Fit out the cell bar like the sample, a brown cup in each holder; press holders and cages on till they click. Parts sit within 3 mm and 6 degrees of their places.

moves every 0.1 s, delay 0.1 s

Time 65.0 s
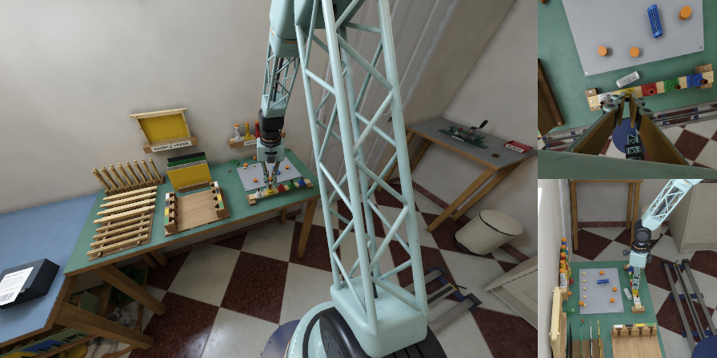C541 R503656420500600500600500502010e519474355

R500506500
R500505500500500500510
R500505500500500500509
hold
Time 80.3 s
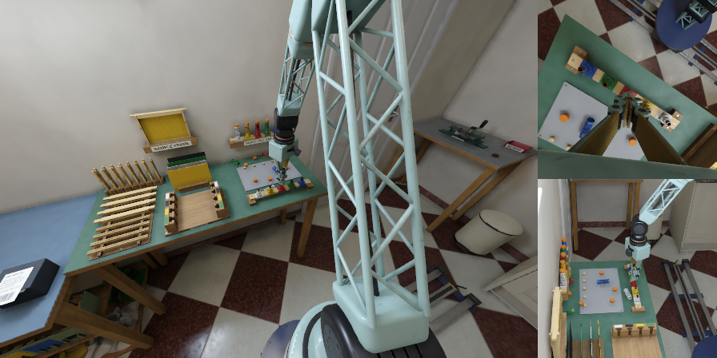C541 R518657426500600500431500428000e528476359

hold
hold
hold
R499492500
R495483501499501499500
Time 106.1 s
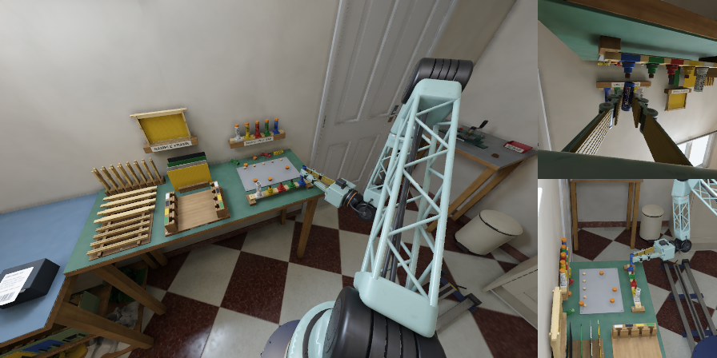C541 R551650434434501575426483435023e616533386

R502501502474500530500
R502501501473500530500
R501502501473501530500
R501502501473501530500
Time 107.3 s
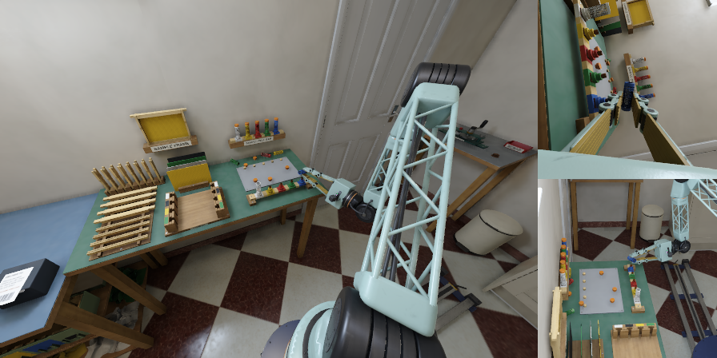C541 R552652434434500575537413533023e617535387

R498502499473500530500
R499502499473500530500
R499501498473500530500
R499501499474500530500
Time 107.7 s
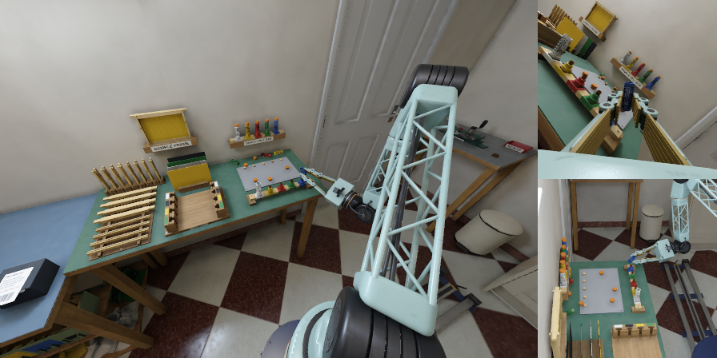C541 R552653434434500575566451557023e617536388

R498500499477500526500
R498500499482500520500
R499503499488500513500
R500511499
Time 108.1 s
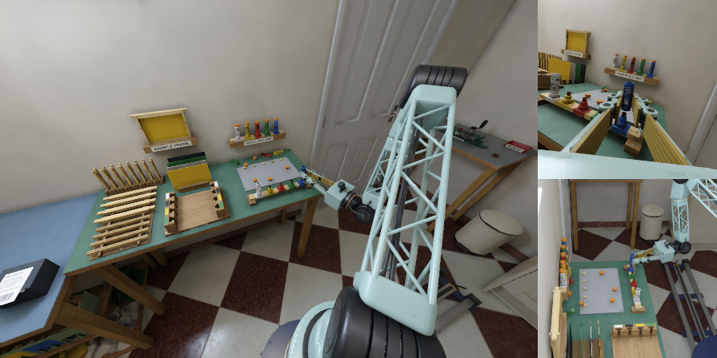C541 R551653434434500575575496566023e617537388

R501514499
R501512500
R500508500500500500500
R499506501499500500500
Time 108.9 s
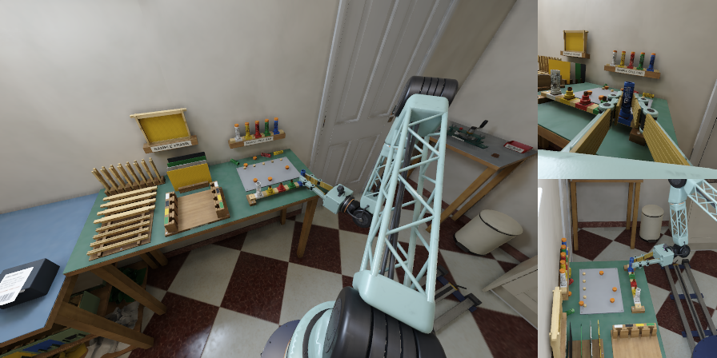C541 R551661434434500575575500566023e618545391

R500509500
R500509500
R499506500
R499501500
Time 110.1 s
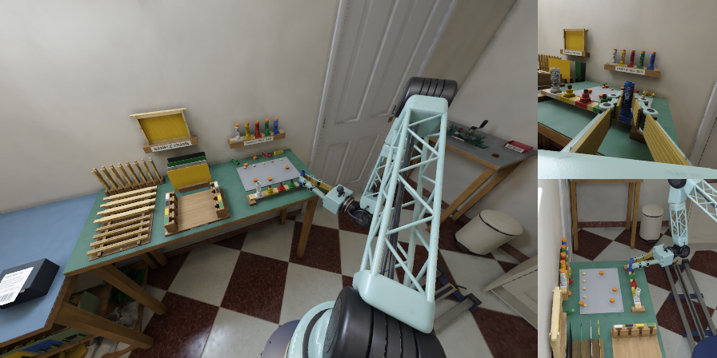C541 R551661434434501575575500566022e618545391

hold
hold
hold
hold
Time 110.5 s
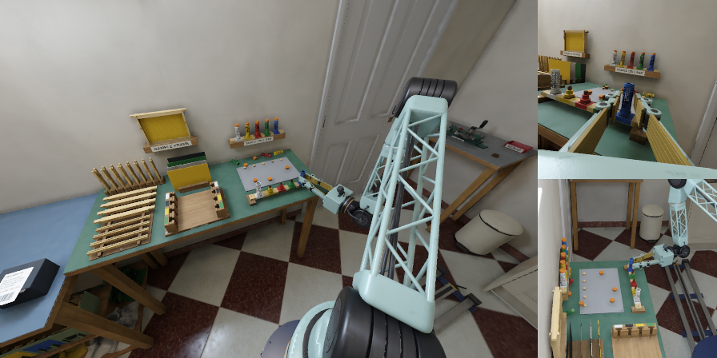C541 R551661434434500575575500566033e618545391

hold
R503496496
R508488490
R512475484502499496500
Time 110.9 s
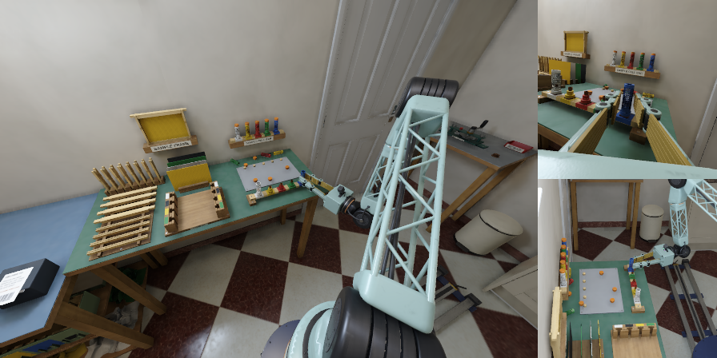C541 R552659432434500576576500566033e620543389

R513464481505498491500
R500460488510496483505
R476465506515494474500
R455474522520491467500
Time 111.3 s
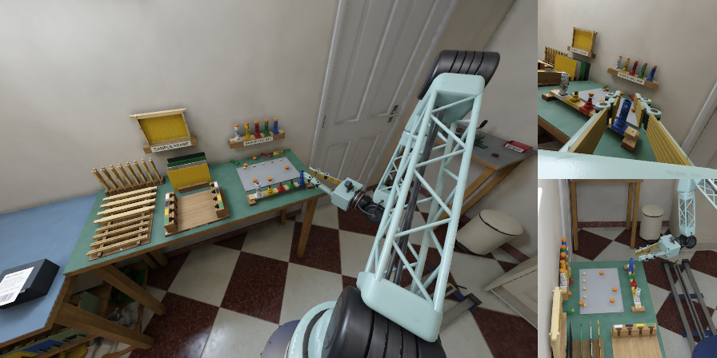C541 R551643428432506573569473567038e616521379

R450483527524490463500
R452490527526489462500
R451493528527488462500
R451495528528488463500
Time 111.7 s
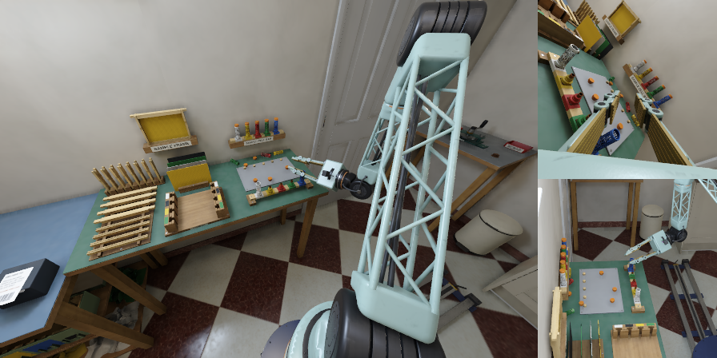C541 R530638440427520565527421554038e589503379

R451498529528487463500
R449501529529486464500
R449503529529486465500
R450507530529485465500
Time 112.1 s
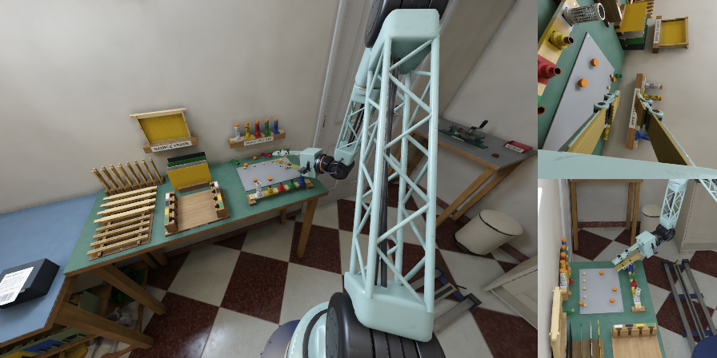C541 R509638453427532560471405515038e566495379

R451510528529485466500
R452514528529484467500
R453518527528484469500
R455521526527484470500
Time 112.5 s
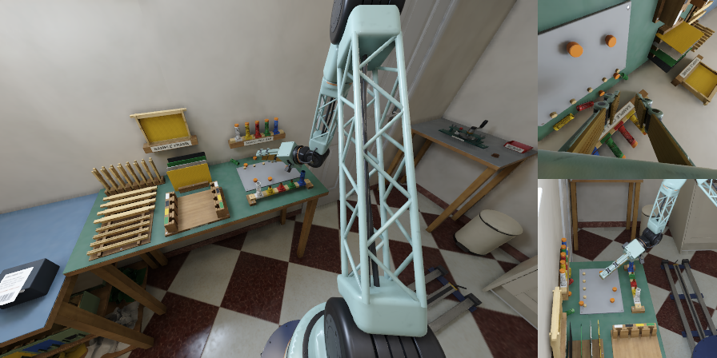C541 R491643464429540558436429471038e551495380

R457524525527484470500
R458527525526483471500
R459530525522485476500
R461531525518489482500
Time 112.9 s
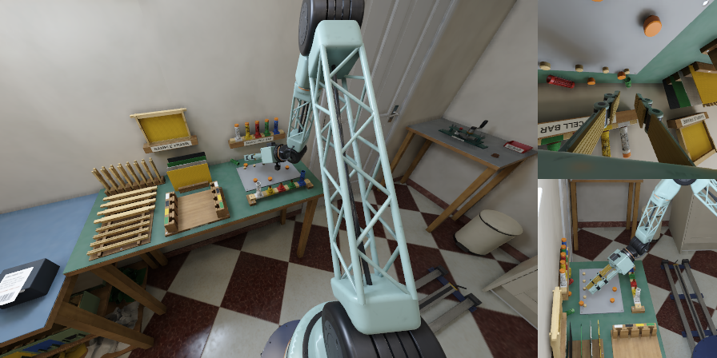C541 R470655476433548556430482431038e531504387

R466528522512494488500
R473523518507497493500
R481516514503499496500
R487512511
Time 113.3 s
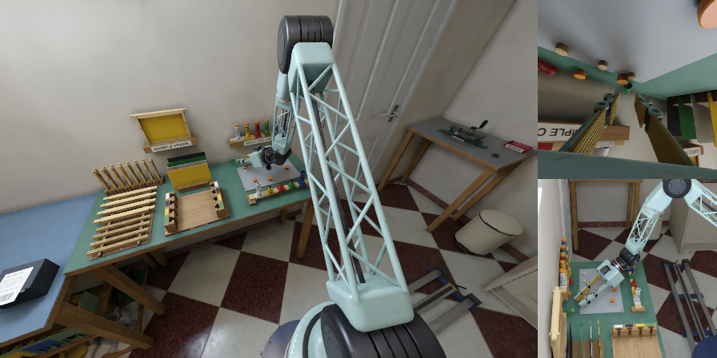C541 R458665484435550557434499425038e521513392

R492506506
hold
hold
hold
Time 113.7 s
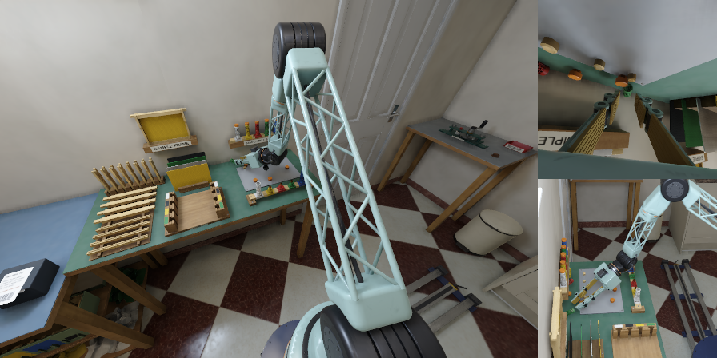C541 R456666486435550557434500425038e519515393

R493507507500499500500
R485512514501498500500
R481515517
R484512514
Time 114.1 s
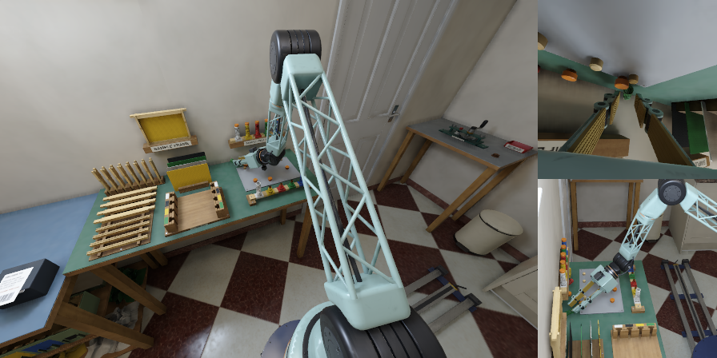C541 R451671490434550556435500424038e516520396

R488509510
R492506506500500500475
R496501502
hold
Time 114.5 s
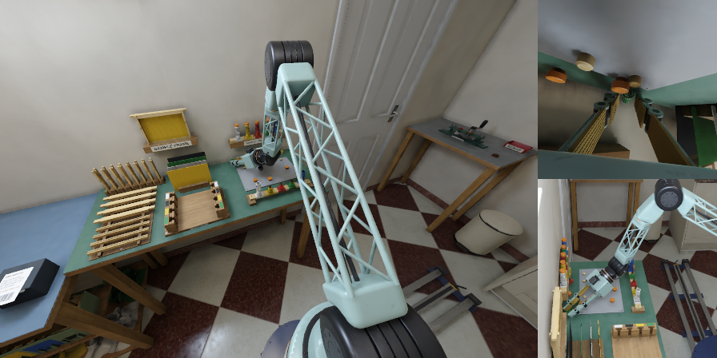C541 R448673494434550556436500423038e514524398

R500500500
hold
hold
R501499499
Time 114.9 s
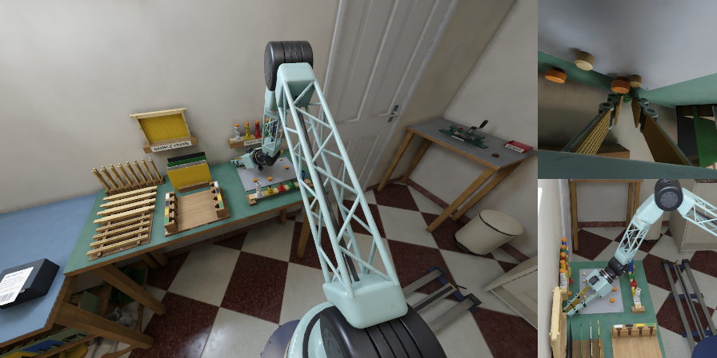C541 R447673494434550556435500424023e514524397

R505491496
R511481492499500499500
R521473483495498496500
R529472477492495492500
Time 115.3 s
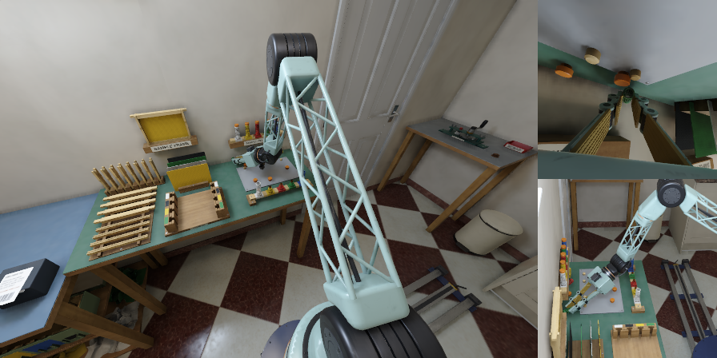C541 R451668491435551556435500424023e515520395

R529478477490493490500
R525488481488493490500
R521494485488494490500
R521494485490494490500
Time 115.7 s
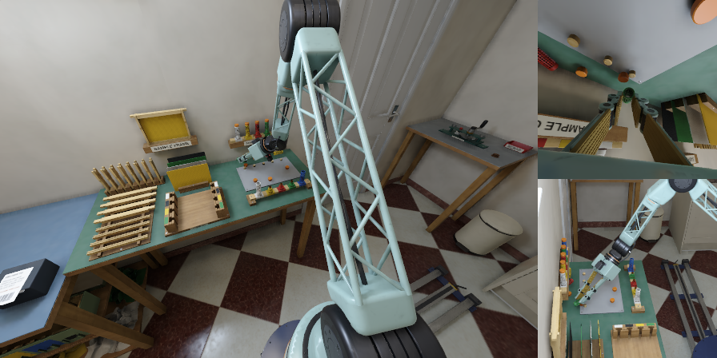C541 R462660481438566543441497419023e523504386

R520495487491494490500
R519496487491494490500
R519495487491494490500
R519495487491494489500
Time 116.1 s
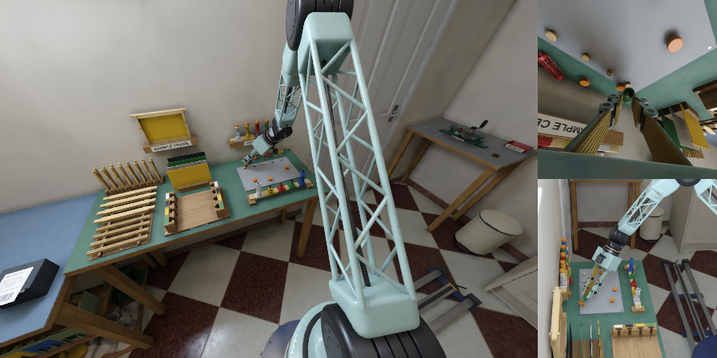C541 R470658475444578529448494415023e527498382

R520496486491494489500
R522495484491494488500
R524494483491494487500
R525494482491493485500
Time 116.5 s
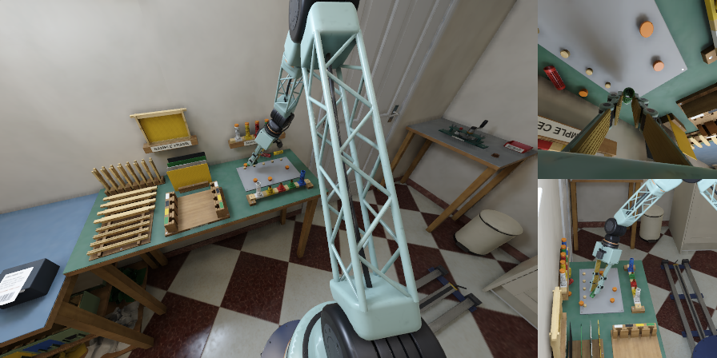C541 R480655468456589513455491411023e528493378

R529494480491492483500
R531492478491492481500
R533491477492492479500
R535491476493491476500
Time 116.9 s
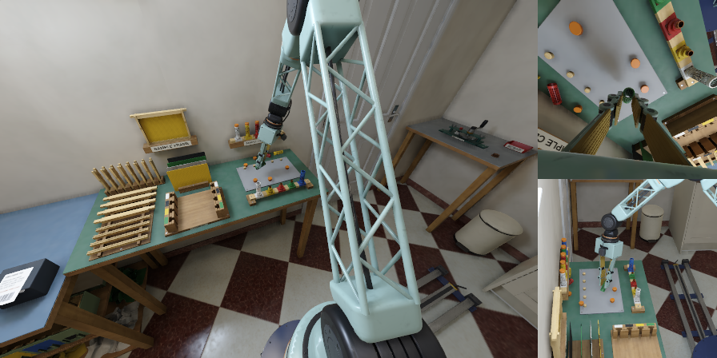C541 R493652458478598498463490408023e525489374

R538491474494490473500
R540490472495490470500
R542488471496490468500
R543488471497490468500
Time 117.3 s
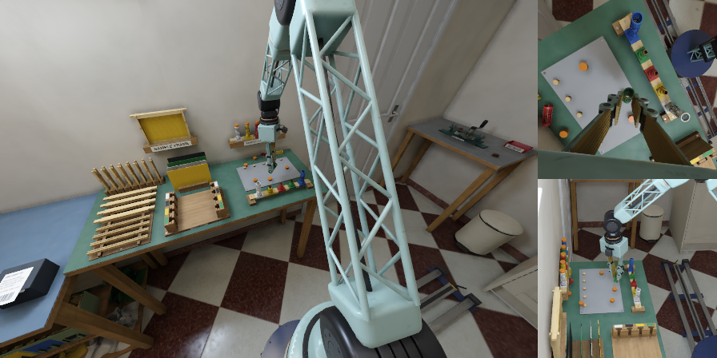C541 R507648448510599492473495404023e519486370

R543490471498491470500
R539494474498493476500
R532501478498496484500
R522508485498498491500
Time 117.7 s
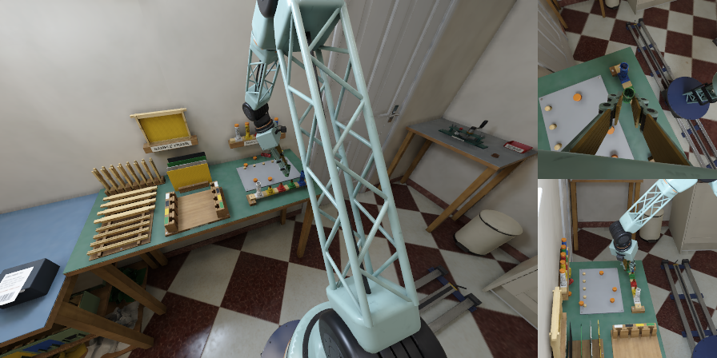C541 R526645434546588493484500401023e511484364

R512513492
R504511497
R501505499
hold
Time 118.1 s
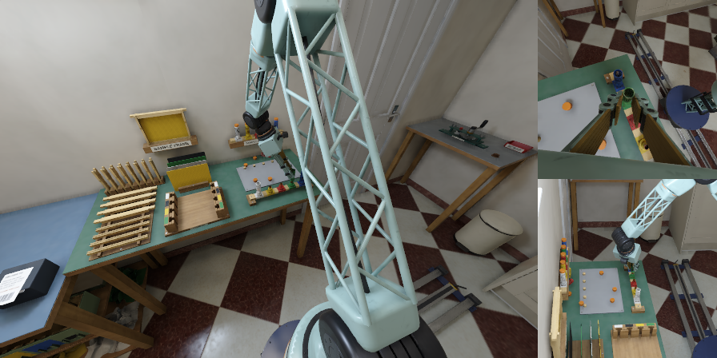C541 R529649432549587492484499401023e510486366

hold
R500505501
R500509501
R500511501
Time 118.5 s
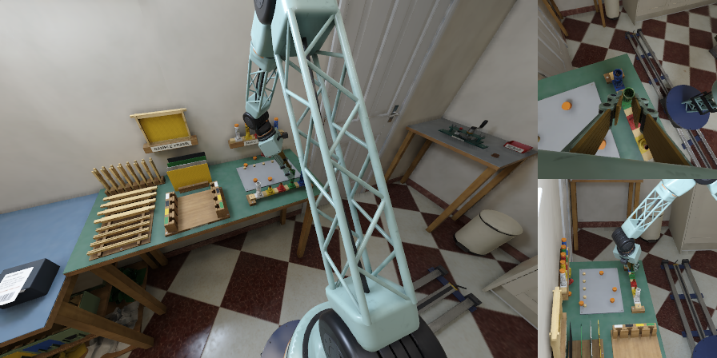C541 R529650432549587492484500401023e510486367

R500509499
R500506499501500500500
R500504500
R500504500
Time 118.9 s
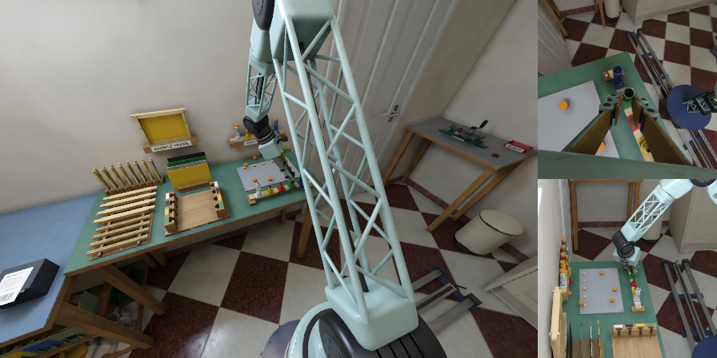C541 R529654432550587492484500401023e509488369

R500507500
R501511500
R502514500
R502512500
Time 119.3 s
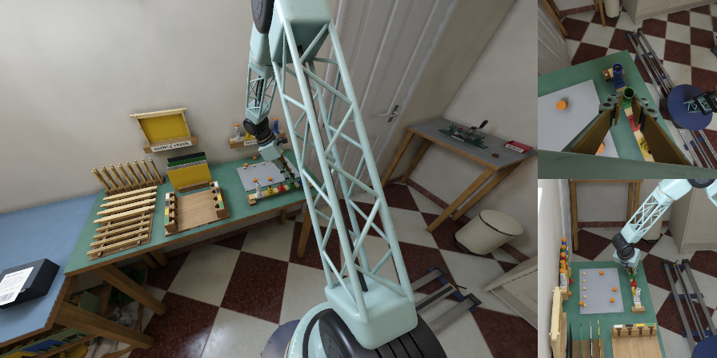C541 R529656432550586492484500401023e509490370

R502511500
R501504500
R500498500
R499497500
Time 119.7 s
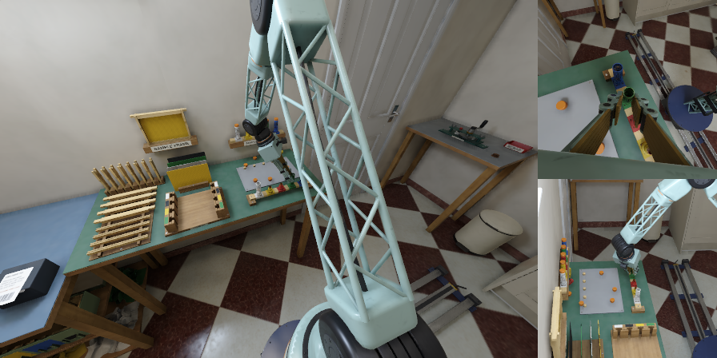C541 R529656432550586492484500401023e508490370

hold
hold
R499497500500500500510
hold
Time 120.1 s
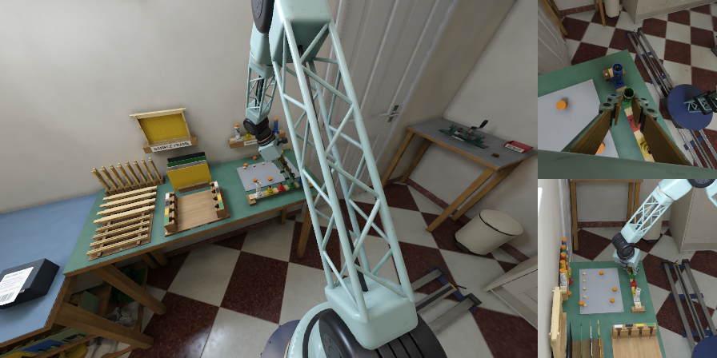C541 R529656432549587492484500401023e509489370

hold
hold
R497495501
R492485501
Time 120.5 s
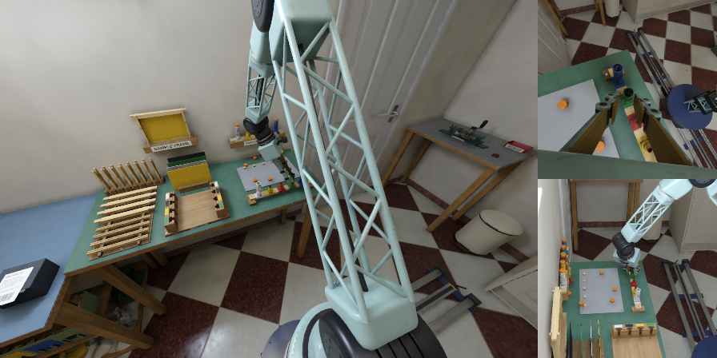C541 R528655432549587492484500401033e509489369

R484473504501500503500
R477462509503500508500
R478467521506501516505
R483485540509502524500
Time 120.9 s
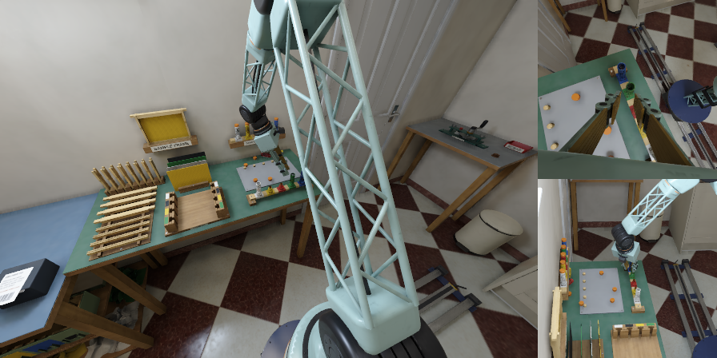C541 R521642435542590496484503401033e509483363

R491502551510502528500
R497510548509502526500
R500511543509501524500
R500513539509501522500
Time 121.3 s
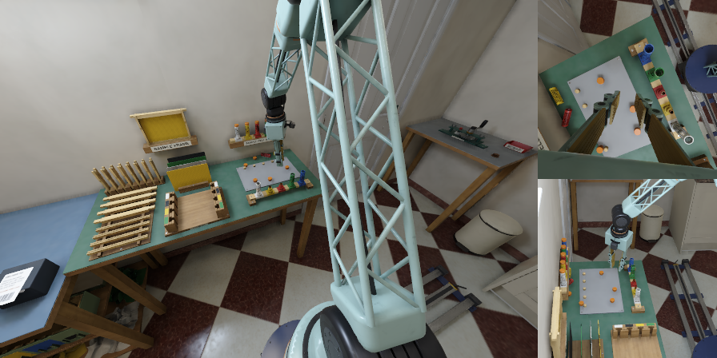C541 R517643455509599507479508403038e523479362

R501512535509501521500
R501510533508501519500
R501510532508501518500
R500511531507501518500
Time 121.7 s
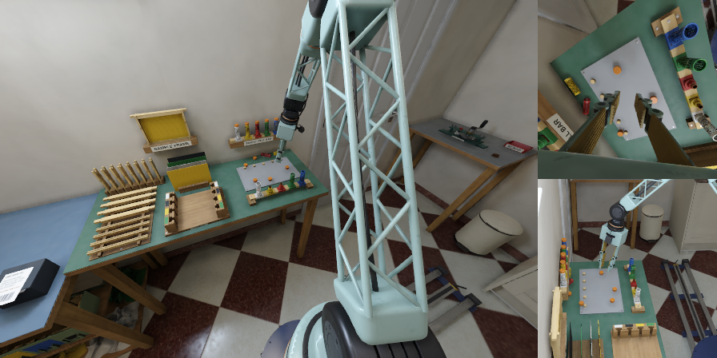C541 R517647469482597516475512404038e535483369

R501510530507501518500
R501511532507501519500
R500512535508501520500
R501512536508502521500
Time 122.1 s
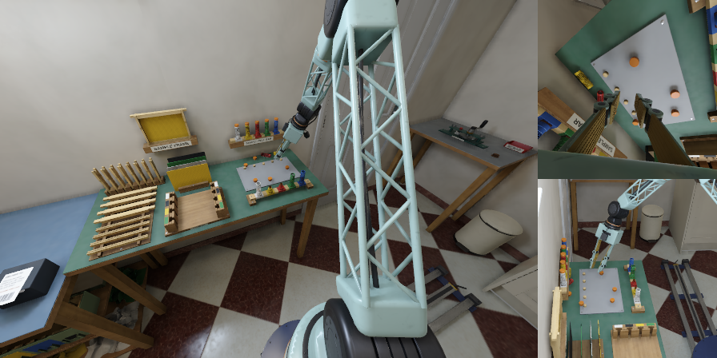C541 R517652484457587525470513405038e549495380

R500514540508502522500
R498517544508501523500
R494520543507501521500
R490520535506501516500
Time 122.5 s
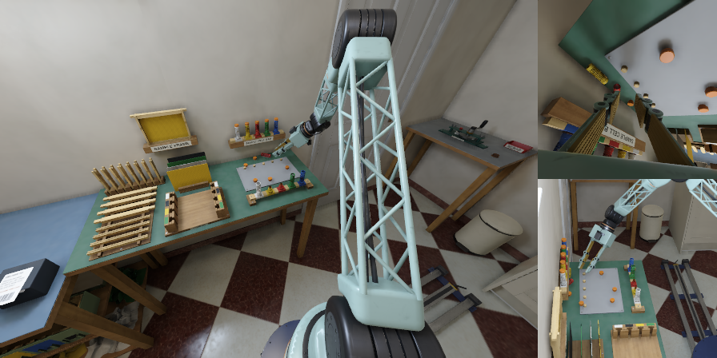C541 R516658500437571532466512407038e558509390

R487517525505502510500
R487515516
R491511509
R496506503
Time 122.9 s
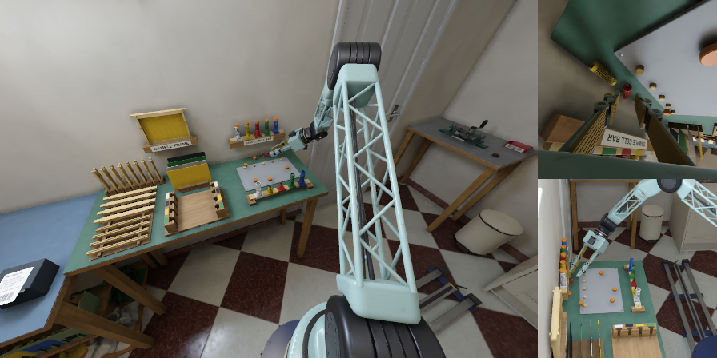C541 R511664509430562535464511407038e561525400

hold
hold
hold
R493506504
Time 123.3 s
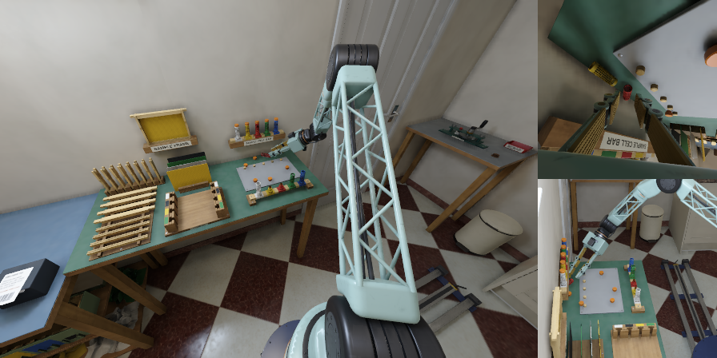C541 R510665510430561536463512408038e560526401

R487511507
R484515508
R486512506
R490508506
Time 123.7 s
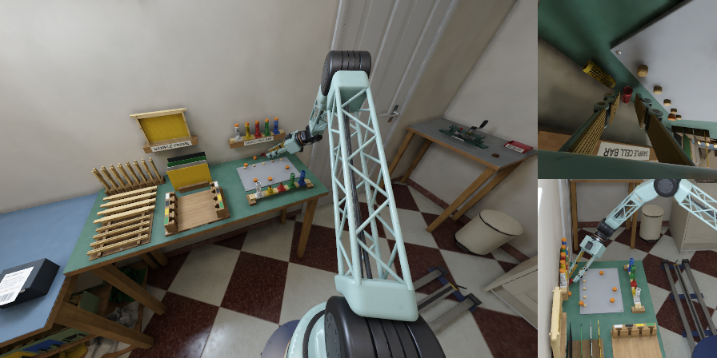C541 R505670513430561536464512408038e557531404

R493506504501501500474
R497503501
hold
hold
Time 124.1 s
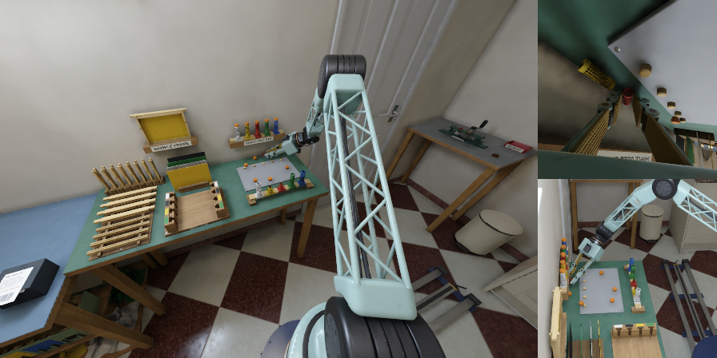C541 R503672514430561537463513408023e556532404

hold
hold
R501498499
R504491495
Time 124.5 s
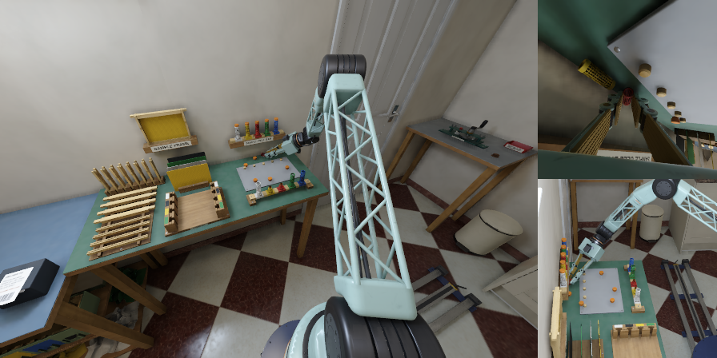C541 R503672514430561537463513408022e555532404

R507482487499499499500
R508478470494497493500
R507480456489494487500
R505484456486493484500
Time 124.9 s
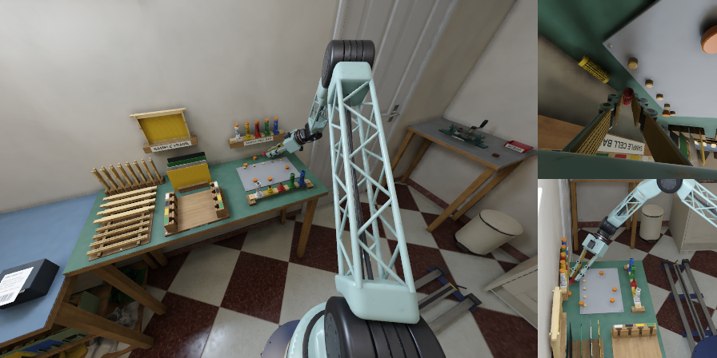C541 R506664502434568531466510406022e555518397

R503489464485492482500
R502492468485491481500
R503490467486492480500
R504490465487493480500
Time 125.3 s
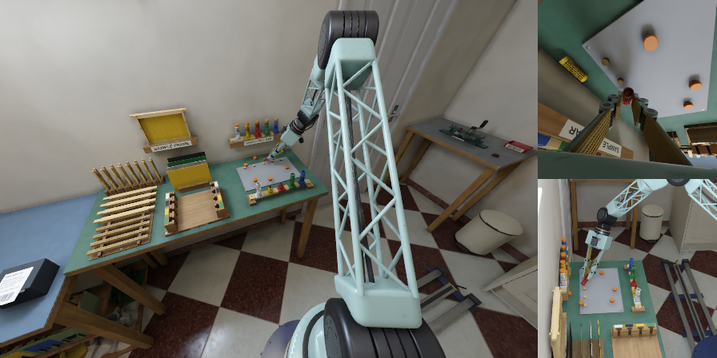C541 R507660489448585513476500403022e549509392

R504490464487492478500
R505489460488492475500
R505487457490492472500
R505486455493492470500
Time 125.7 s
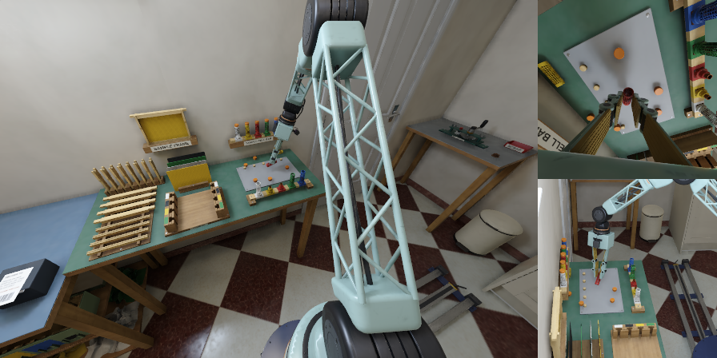C541 R509655470481598493485490402022e533499383

R505486454495491468500
R505486454498491467500
R505485455501492466500
R505485455503492466500
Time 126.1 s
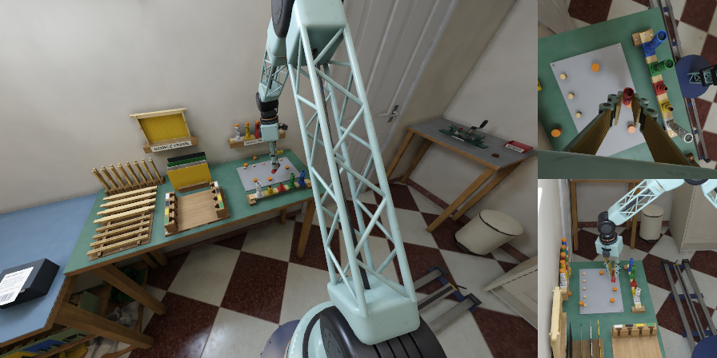C541 R511650452519598491492492401022e518491374

R504485454504492467500
R504487457504494473500
R503492461502496481500
R503499471500499489500
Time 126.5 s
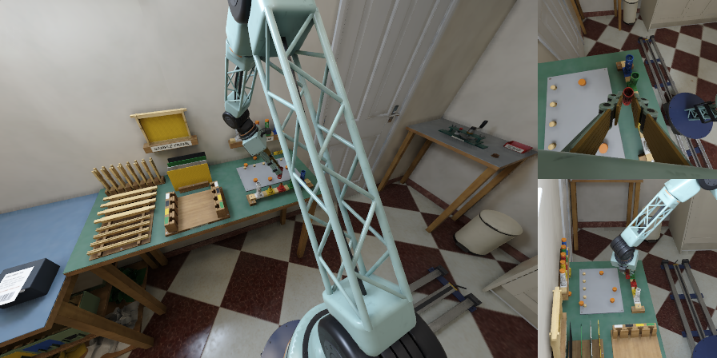C541 R512644433556583502502501400022e499486362

R502506481
R501507491
R500504497
hold
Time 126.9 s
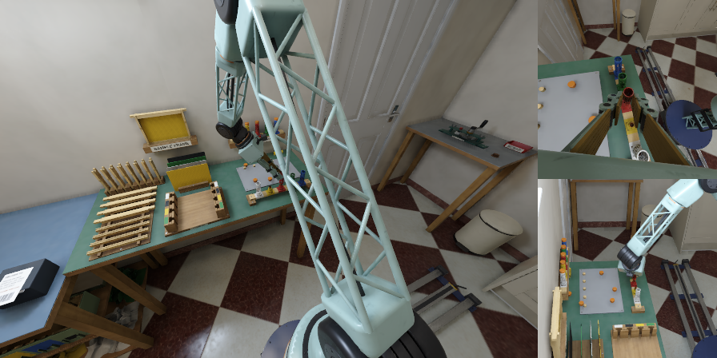C541 R513646426561579501502500400022e493486359

hold
R500501501
R500505501
R499509500
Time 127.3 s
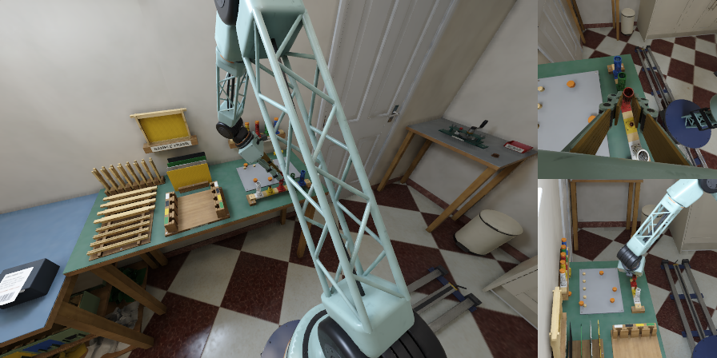C541 R513646426561579501501500400022e493486360

R499511500
R500509500500499500500
R501506500
R501503500500500500500
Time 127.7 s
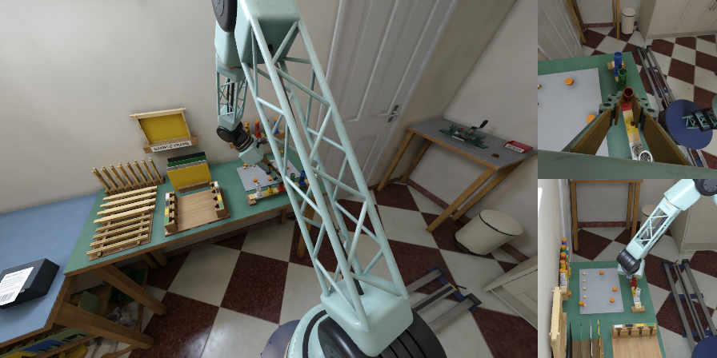C541 R513651426562579501502500400022e492489362

R500504500
R500507500
R501511500
R502513500
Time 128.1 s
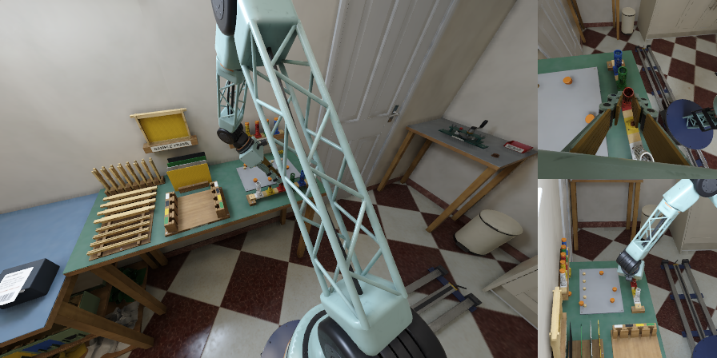C541 R513653426562579501502500400022e491491364

R502511500
R502510500
R500504500
R499498500
